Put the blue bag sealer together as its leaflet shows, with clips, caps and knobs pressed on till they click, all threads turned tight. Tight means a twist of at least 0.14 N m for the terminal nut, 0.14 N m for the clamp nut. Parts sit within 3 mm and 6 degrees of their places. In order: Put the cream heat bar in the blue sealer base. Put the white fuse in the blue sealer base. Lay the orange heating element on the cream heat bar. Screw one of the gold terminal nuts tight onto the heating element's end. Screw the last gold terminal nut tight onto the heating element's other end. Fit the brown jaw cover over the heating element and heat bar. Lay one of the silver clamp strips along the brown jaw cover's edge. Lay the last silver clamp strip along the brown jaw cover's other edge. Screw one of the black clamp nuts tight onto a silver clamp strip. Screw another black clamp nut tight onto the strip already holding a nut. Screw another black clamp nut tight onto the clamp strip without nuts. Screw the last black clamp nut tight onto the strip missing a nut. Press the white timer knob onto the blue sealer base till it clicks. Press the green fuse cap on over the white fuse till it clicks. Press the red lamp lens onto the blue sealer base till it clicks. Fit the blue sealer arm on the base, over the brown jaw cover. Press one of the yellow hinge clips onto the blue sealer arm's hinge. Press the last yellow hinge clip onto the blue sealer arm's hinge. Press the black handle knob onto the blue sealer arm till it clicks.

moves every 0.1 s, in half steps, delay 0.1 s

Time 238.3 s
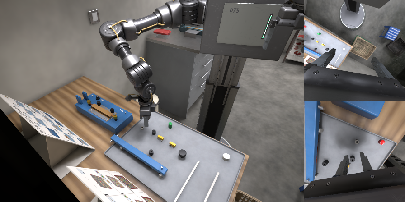C540 R491662397500600500500500600035e455566438 L613565393500600500596500471110e671481369

R522532491
R507514496498494501500
hold
hold
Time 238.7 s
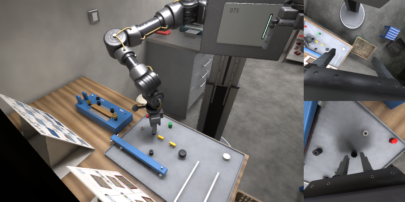C540 R497668394500600500482500598035e459571431 L613565393500600500596500471110e671481369

hold
R500506500
R500514500
R500524500
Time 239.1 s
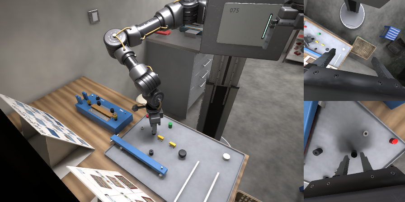C540 R497669394500600500482500598035e459571432 L613565393500600500596500471110e671481369

R500530500e506510495
R500524500
hold
hold
